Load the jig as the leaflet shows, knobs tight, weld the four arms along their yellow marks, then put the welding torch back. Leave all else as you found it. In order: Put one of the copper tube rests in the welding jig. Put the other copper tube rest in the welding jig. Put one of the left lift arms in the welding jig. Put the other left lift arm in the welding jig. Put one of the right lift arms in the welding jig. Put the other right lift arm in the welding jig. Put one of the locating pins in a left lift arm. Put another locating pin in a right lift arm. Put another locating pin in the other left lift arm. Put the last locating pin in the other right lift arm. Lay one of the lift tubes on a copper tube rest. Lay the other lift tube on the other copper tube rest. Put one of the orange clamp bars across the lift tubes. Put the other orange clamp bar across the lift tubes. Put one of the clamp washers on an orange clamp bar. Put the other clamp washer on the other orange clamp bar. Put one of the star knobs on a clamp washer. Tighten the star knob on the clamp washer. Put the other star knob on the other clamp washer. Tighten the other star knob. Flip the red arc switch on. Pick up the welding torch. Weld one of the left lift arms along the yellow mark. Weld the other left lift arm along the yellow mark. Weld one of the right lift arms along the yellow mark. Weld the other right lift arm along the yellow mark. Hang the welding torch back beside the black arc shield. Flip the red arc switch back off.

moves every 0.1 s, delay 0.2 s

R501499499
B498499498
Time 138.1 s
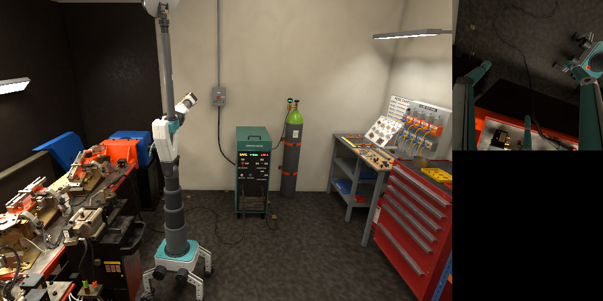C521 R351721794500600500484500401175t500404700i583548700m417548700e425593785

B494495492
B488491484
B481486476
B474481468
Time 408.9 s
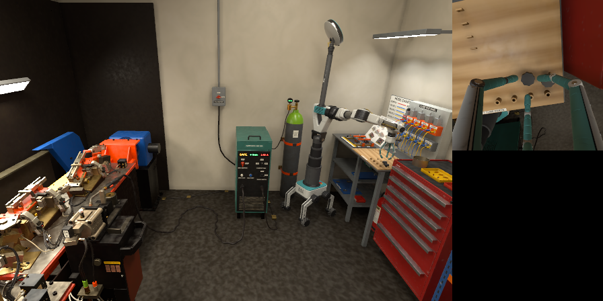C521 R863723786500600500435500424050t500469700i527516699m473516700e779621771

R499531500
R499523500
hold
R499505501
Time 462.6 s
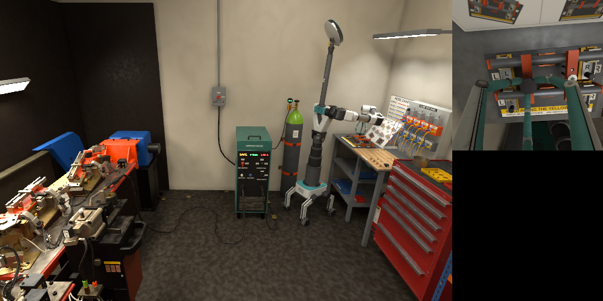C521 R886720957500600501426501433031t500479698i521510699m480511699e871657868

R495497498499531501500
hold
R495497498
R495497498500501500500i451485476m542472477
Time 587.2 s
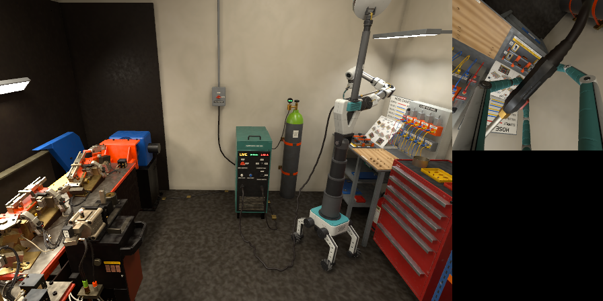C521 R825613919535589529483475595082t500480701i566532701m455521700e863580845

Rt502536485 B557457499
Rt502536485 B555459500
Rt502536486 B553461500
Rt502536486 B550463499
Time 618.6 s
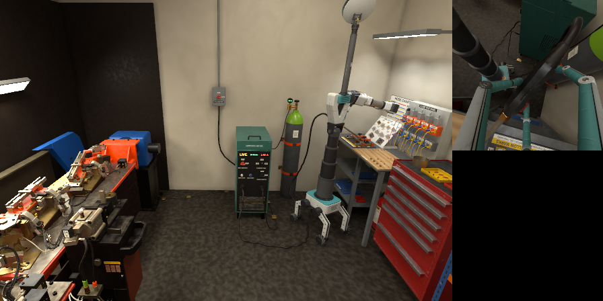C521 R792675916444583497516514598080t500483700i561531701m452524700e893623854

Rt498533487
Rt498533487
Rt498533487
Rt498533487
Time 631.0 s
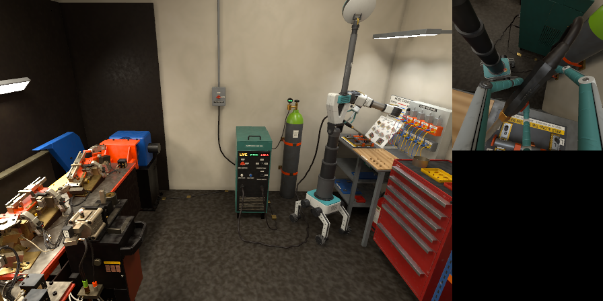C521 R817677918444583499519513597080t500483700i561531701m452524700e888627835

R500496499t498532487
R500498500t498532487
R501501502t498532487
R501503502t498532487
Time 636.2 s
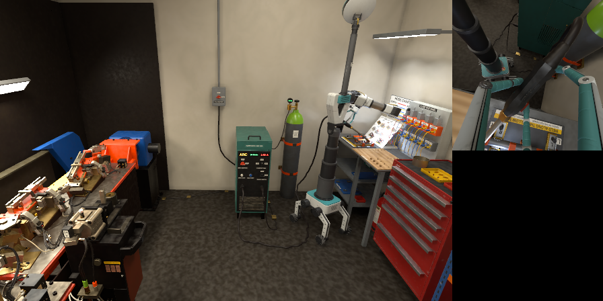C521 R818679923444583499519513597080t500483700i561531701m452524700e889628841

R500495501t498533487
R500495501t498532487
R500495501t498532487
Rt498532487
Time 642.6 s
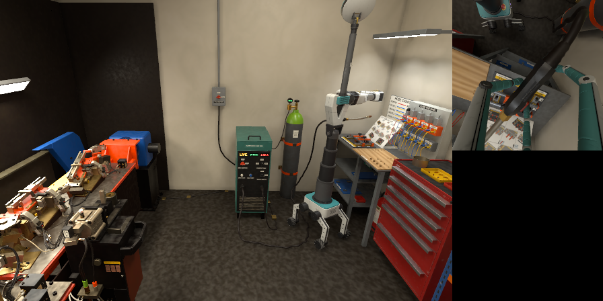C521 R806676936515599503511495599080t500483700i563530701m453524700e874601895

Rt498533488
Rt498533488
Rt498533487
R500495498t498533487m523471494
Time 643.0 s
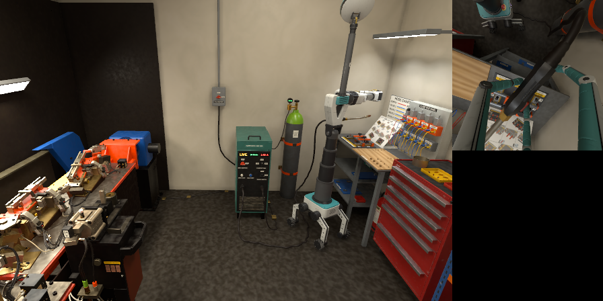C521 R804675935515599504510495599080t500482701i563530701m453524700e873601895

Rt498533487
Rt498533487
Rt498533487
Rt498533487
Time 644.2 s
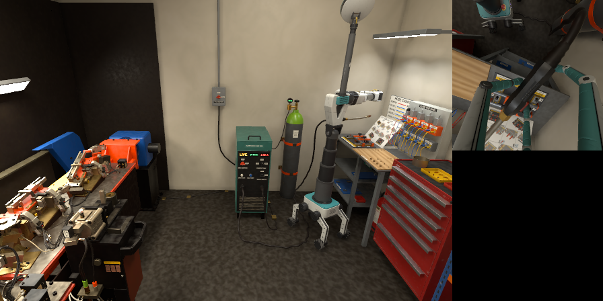C521 R805675935515599504510495599080t500482701i563530701m453524701e874601895

Rt498533487 B485512501
Rt498533487 B478517501
Rt498533487 B471521501
Rt498533487 B465526502
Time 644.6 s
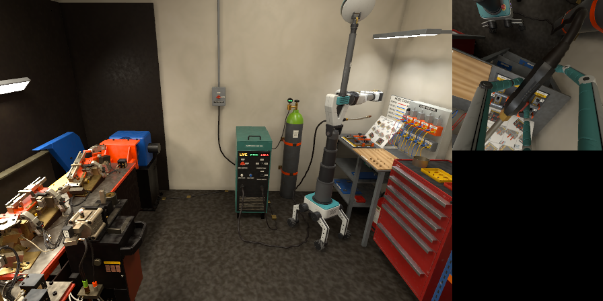C521 R804675931515599503510495599080t500482701i563530701m453524701e872601889

Rt498533487 B459530502
Rt498533487 B454533502
Rt498533487 B450536502
Rt498533487 B447539502
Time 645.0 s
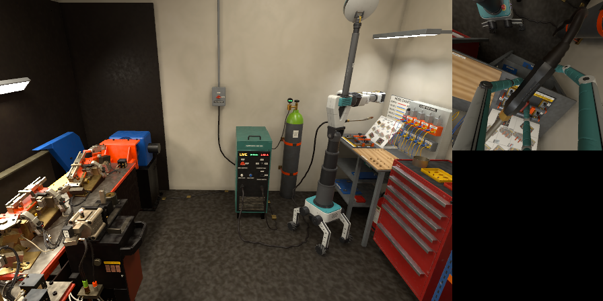C521 R800675912515599504510495599080t500482701i563530701m453524701e869601870

Rt498533487 B444541502
Rt498533487 B441543503
Rt498533487 B440544503
Rt498533487 B439544502
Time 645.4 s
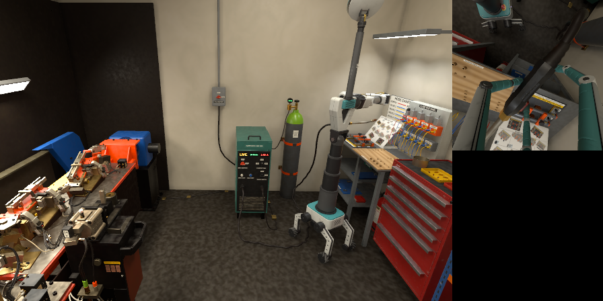C521 R797675888515599504509495599080t500482701i563530701m453524700e866601850

Rt498533487 B440543502
Rt498533487 B441543502
Rt498533487 B444541503
R499495499t498533487 B447539503
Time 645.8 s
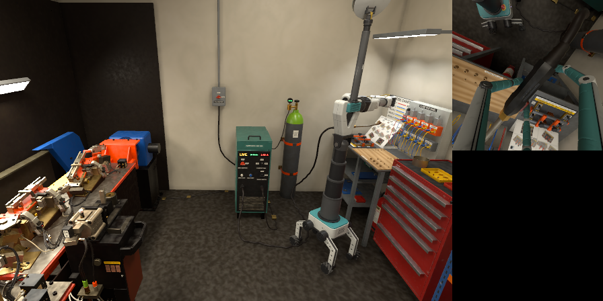C521 R791675854515599504509495599080t500482701i562530701m453524700e861601812

Rt498533487 B451536502
Rt498533487 B455533501
Rt498533487 B460529501
Rt498533487 B465525502
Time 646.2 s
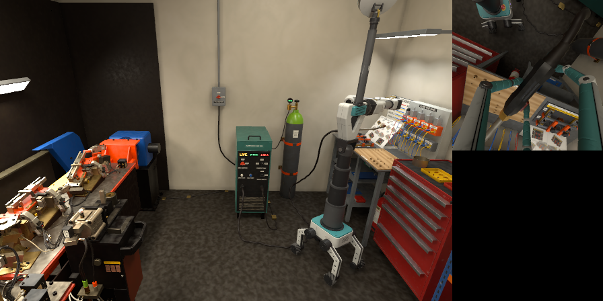C521 R787675828515599504508495600080t500482701i562530701m453524701e857601787

Rt498533487 B472521502
Rt498533487 B478516501
Rt498533487 B485511500
Rt498533487 B492506500
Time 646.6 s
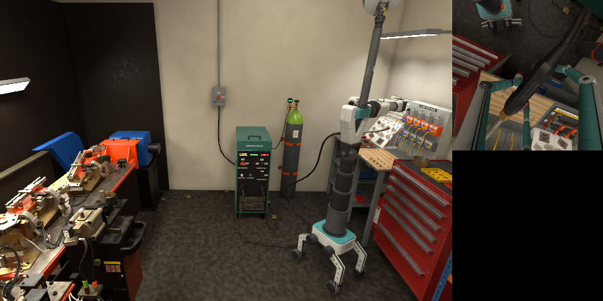C521 R785675811515599504508494600080t500482701i562530701m453524701e855601772

Rt498533487 B497504501
Rt498533487 B494507503
Rt498533487 B488515505
Rt498533487 B481523507
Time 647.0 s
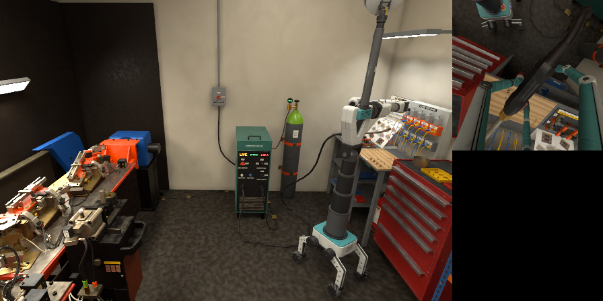C521 R784675808515599504507495600080t500482701i562530701m453524701e854601769

Rt498533487 B475531510
Rt498533487 B469538513
Rt498533487 B464544514
Rt498533487 B460547515
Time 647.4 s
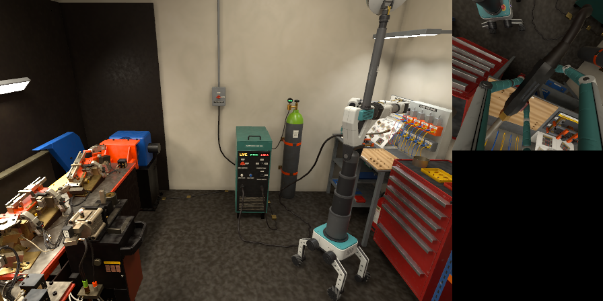C521 R778675797514599504505495600080t500482701i562530701m453524701e846601759

Rt498533487 B456550517
Rt498533487 B454552518
Rt498533487 B453554518
Rt498533487 B453554518
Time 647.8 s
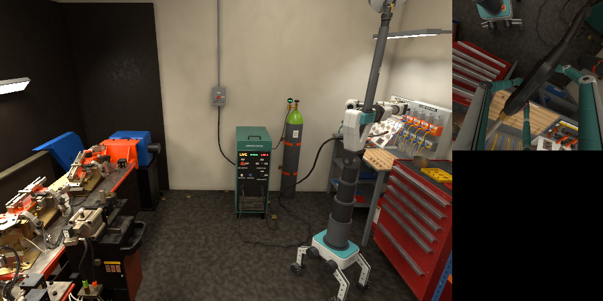C521 R763675773515599505500495600080t500482701i562530701m453524701e834601739

Rt498533487 B454553518
Rt498533487 B456551517
Rt498533487 B459548516
Rt498533487 B463544515
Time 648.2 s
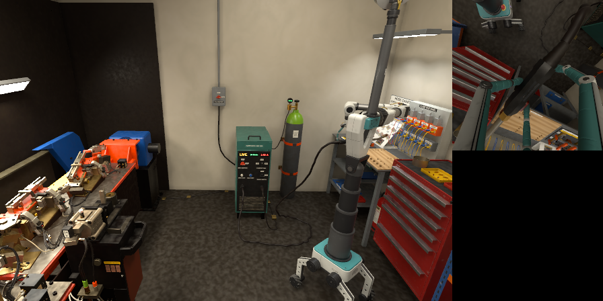C521 R751675750514599506496495600080t500482701i562530701m453524701e825601721

Rt498533487 B467539513
Rt498533487 B472533511
Rt498533487 B478526509
Rt498533487 B485518506
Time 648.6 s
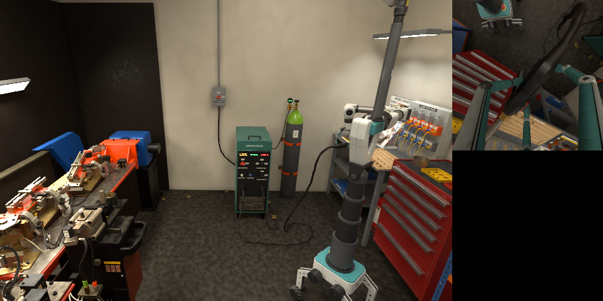C521 R739675726514599507491495599080t500482701i563530701m453524701e814601698

Rt498533487 B492510503
Rt498533487
Rt498533487
Rt498533487
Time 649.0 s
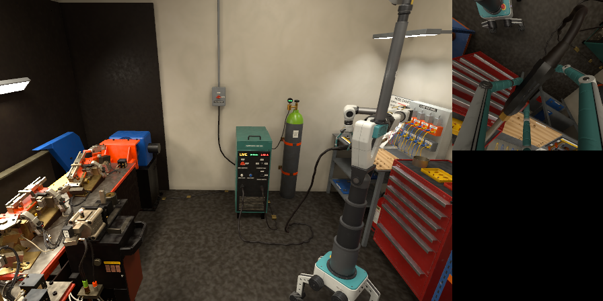C521 R736675718514599507489495599080t500482701i563530701m453524700e812602693

Rt498533487
Rt498533487
Rt498533487
Rt498533487
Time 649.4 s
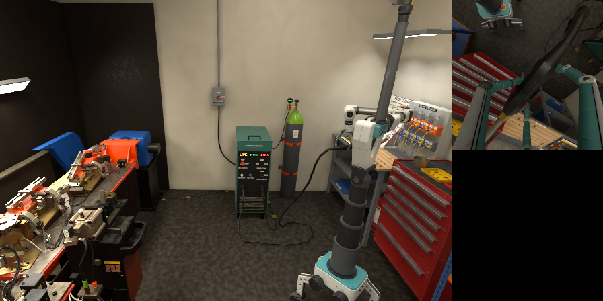C521 R737675719514599507490495599080t500482701i563530701m453524701e812601693

Rt498533487
Rt498533487
Rt498533487
Rt498533487
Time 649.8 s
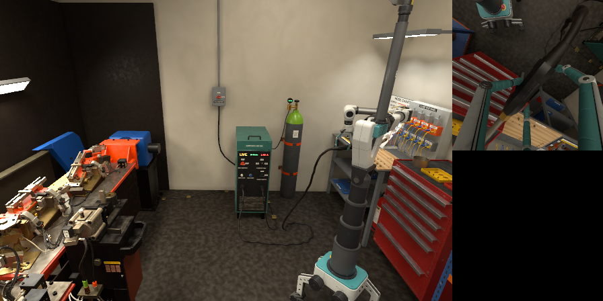C521 R736675718514599507489495599080t500482701i563530701m453524701e812601694

Rt498533487
Rt498533487
Rt498533487
Rt498533487
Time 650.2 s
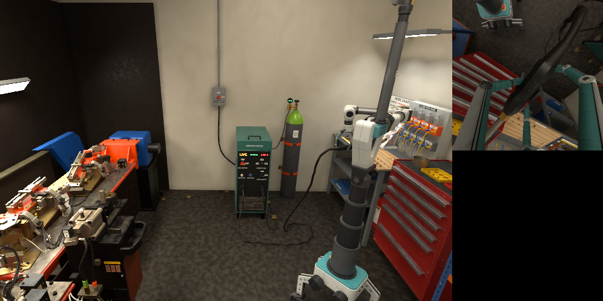C521 R736675718514599507489495599080t500482701i563530701m453524701e812601694

Rt498533487
R492495498501502499500t498533487
R484495499501505499500t498533487
R472496500500508499500t498533487i489485501
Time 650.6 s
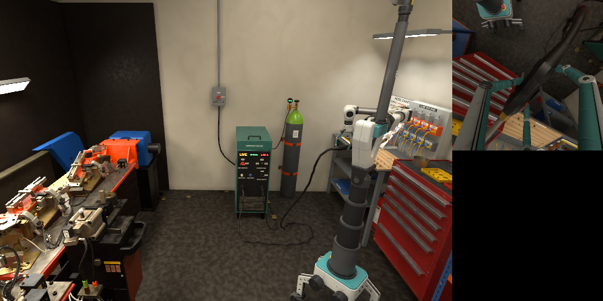C521 R736675718514599507489495599080t500482701i563530701m453524701e812601694

R463496501500510499500t498533487
R451497502500513499500t498533487
R442497503501516499500t498533487
R434498503501519499500t498533487
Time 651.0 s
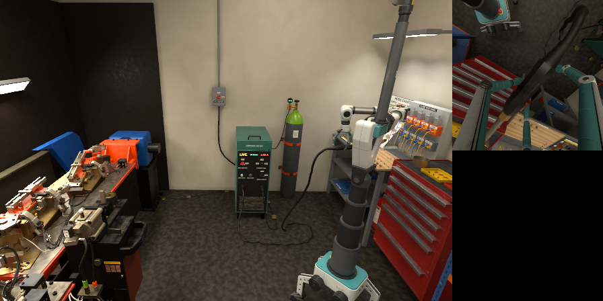C521 R728675719514599505498495600080t500482701i563530701m453524701e802599703

R431498504501520499500t498533487
R430498503501520499500t498533487e434491535
R431498503501520499500t498533487e437493529
R431498503501520500500t498533487e436494524
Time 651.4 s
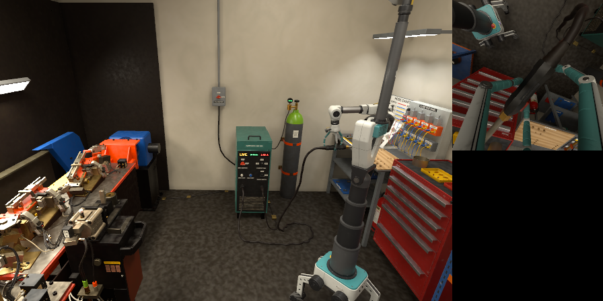C521 R708677721516599502518495598080t500482701i563530701m453524701e781596717

R432498503501520500500t498533487e438496519
R432498504500520500500t498533487e438497515
R432498504500520499500t498533487e437501512
R434498504500519499500t498533487e438500508
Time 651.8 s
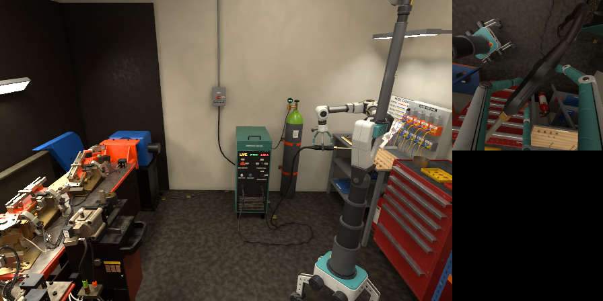C521 R686678723516599499539494592080t500482701i563530701m453524700e759594725

R436497503500518499500t498533487e442503505
R438498503501518500500t498533487e444504502
R438496503501519500500t498533487e444504498
R443494504501520500500t498533487e448501496
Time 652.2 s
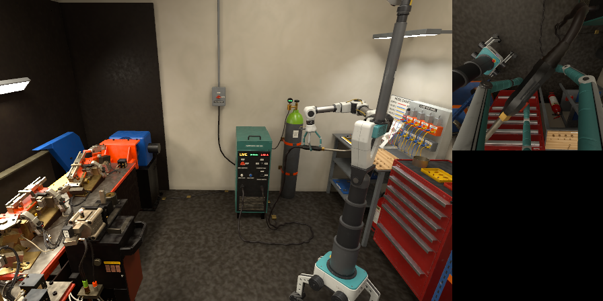C521 R665679725516599496557495582080t500482701i563530701m453524701e739595727

R449492505500521500500t498533487e456503495
R461485508499521500500t498533487e467499495
R472480509498522500500t498533487e479498496
R485476510498523500500t498533487e488497498
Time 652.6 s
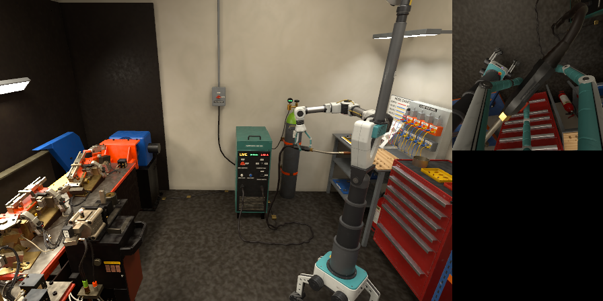C521 R646679727514599493574494567080t500482701i563530701m453524701e724596726

R493473511498524499500t498533487e497495498
R498470512498524499500t498533487e502492499
R500470512498524499500t498533487e504491499
R501468512497524500500t498533487e505491500
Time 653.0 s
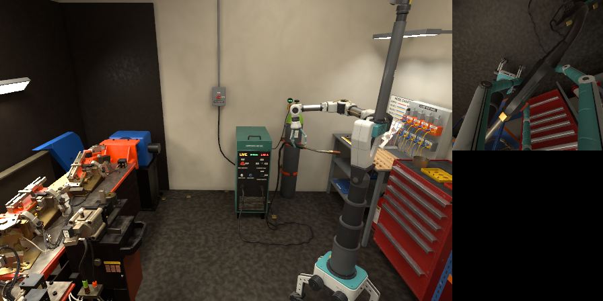C521 R641673730511599488588496547080t500482701i563530701m453524700e721594725

R501468512497524500500t498533487i488486500e505493500
R501469512496524500500t498533487e504495500
R501469512497523500500t498533487e503494500
R501469511497523500500t498533487e503494500
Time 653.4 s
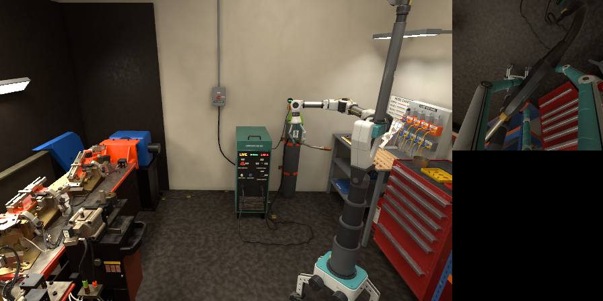C521 R641665734507598483597497523080t500482701i563530701m453524701e723592725

R501469511497524499500t498533487e503492499
R501469511497524499500t498533487e503492499
R501469511496524500500t498533487e503493499
R502469511497524500500t498533487e505492499
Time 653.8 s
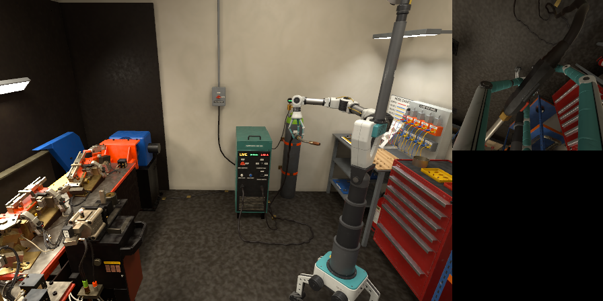C521 R641657739502598479600498497080t500482701i563530701m453524701e725589725

R503469511497524500500t498533487e505493499
R504467512497524500500t498533487e505492499
R506465513496524500500t498533487e506491499
R507465514496523501500t498533487e508490499
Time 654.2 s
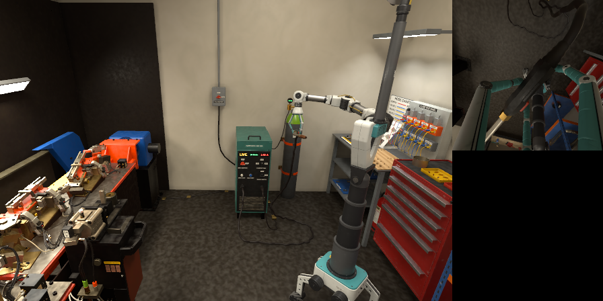C521 R641649743496597477596498471080t500482701i563530701m453524701e727587725

R509464514497522502500t498533487e512491499
R512463515497522502500t498533487e514490499
R514460516498523503500t498533487e516490499
R516457518497524503500t498533487e517488498
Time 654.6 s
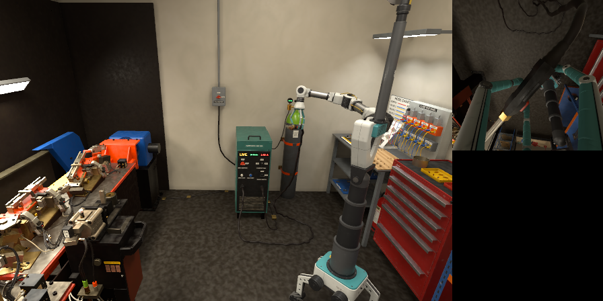C521 R642640748489596476586498449080t500482701i563529701m453524701e731583725

R518456519497524503500t498533487e517488497
R519455520497524503500t498533487e517488497
R519455519497524504500t498533487e517488497
R519455519498524504500t498533487e515488497
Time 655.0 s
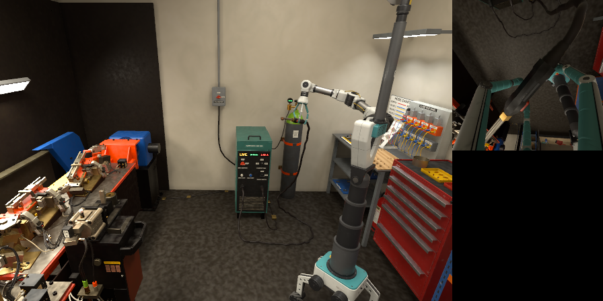C521 R647628755480596479570499429080t500482701i563529701m453524701e737579725

R519455519498524504500t498533487i488487501e514488496
R519454519498524503500t498533487e511487495
R519454519498523503500t498533487e509487495
R517458516498521503500t498533487e507488495
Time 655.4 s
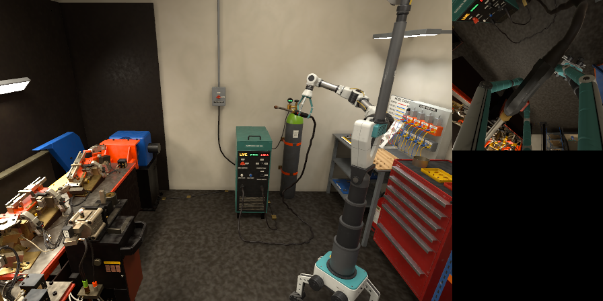C521 R652616762471594483549500413080t500482701i563529701m454525701e743575724

R515464513498518503500t498533487e507490495
R512470510498515502500t498533487e504492496
R509475507499512502500t498533487e502494497
R506482503499508502500t498533488e501497498
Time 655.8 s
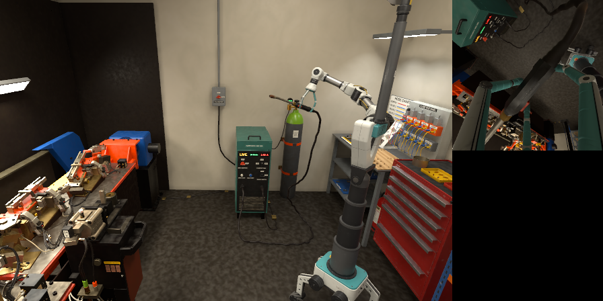C521 R657604769466593489529499404080t500482701i563529701m454524701e745571722

R503488500t498533488e500499498
Rt498533487
Rt498533487
Rt498533487
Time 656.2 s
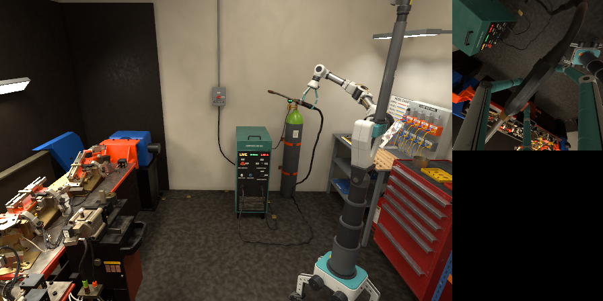C521 R659601771464593492520499402080t500482701i563529701m454524701e746569722

Rt498533487m522470493
Rt498533487
R501494496500501502500t498533487
R501494495t498533487
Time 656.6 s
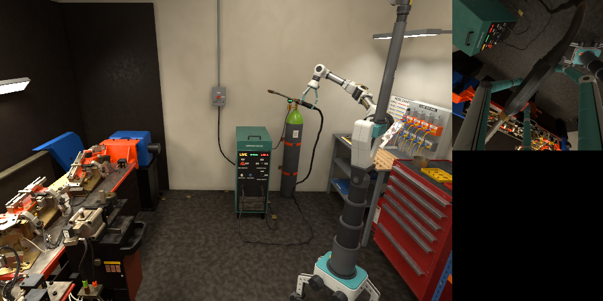C521 R659600772464593492520499402080t500482701i563529701m454524700e746569722

Rt498533487
Rt498533487
Rt498533488i487487501
R500494496t498533488
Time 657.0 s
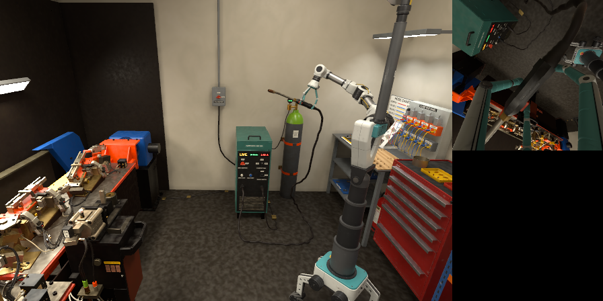C521 R659600771463593492520500402080t500482701i563529701m454524700e747570722

Rt498533487
Rt498533487
Rt498533487 B500501501
Rt498533487 B501502505
Rt498533487 B502505512
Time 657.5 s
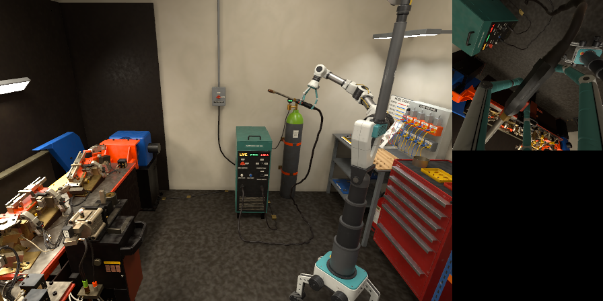C521 R658600771463593492520500402080t500482701i563529701m454524700e746570722

Rt498533487 B503508520
Rt498533488 B504511527
Rt498533488 B505514534
Rt498533487 B506517541
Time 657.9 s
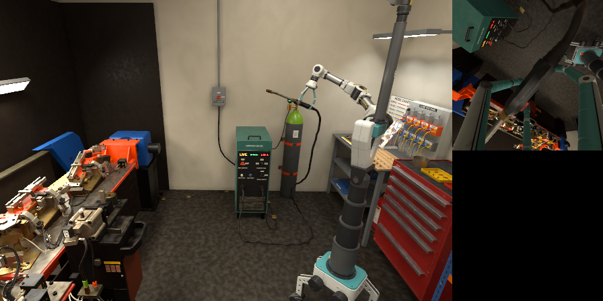C521 R650601769463592490524499403080t500482701i563529701m454524700e737569723

Rt498533487 B507519547
Rt498533487 B508521553
Rt498533487 B509524558
Rt498533487 B509526564
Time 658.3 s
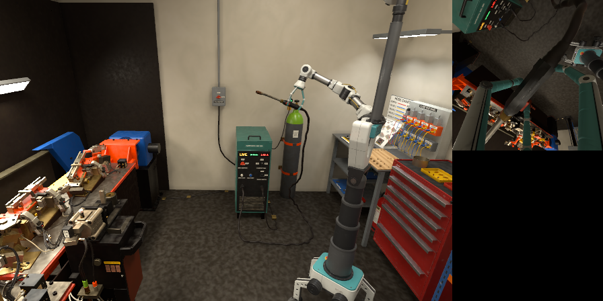C521 R621600757465593486536499407080t500482701i563529701m454524700e712569723

Rt499533487 B510528569
Rt499533487 B510530574
Rt499533487 B511532577
Rt499533487 B511533580
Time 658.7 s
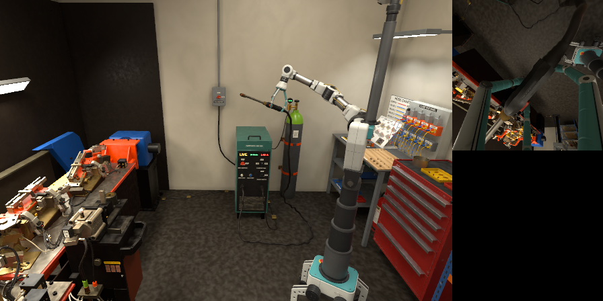C521 R581600735468593480552499415080t500482701i563529701m454524700e675569717

Rt499533487 B511534583
Rt499533487 B511535586
Rt499533487 B511536588
Rt499533487 B512536588
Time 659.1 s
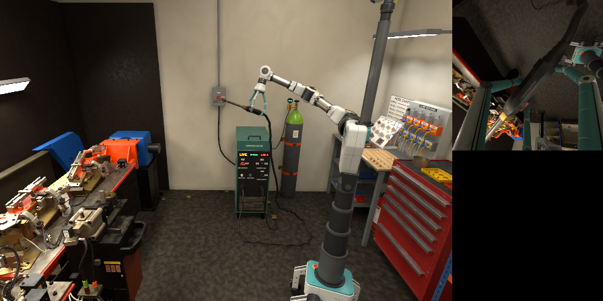C521 R538601696474593473571499429080t500482701i563529701m454524700e634569701

Rt499533487 B512536589
Rt499533487 B512536589
R504493498t499533487 B511536588
Rt499533487 B511536586
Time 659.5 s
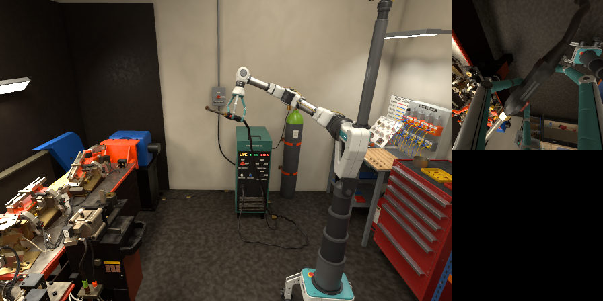C521 R503601644482593467586499450080t500482701i563530701m454524700e595569673

Rt499533487 B511535585
Rt499533487 B511534582
R504494499499500501500t499533487 B511532579
Rt499533487 B510531575
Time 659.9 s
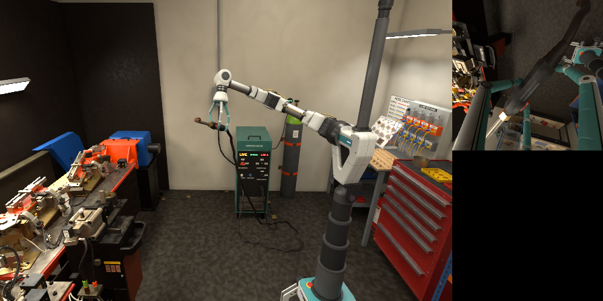C521 R484600587490593463596499472080t500482701i563530701m454524700e565569638

Rt499533487m522471494 B510529571
Rt499533487 B509527567
Rt499533487 B508525562
Rt499532487 B508523556
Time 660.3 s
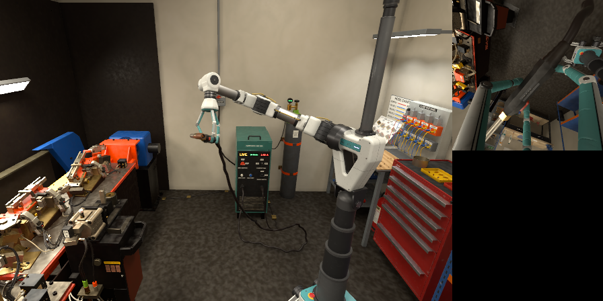C521 R478600535498593462600499493080t500482701i563530701m453524700e547569603

Rt499532487 B507520550
Rt499532488 B506518544
Rt498532487i488483500m523473494 B505515538
R503493503t498533487i490479500m524476494 B505512531
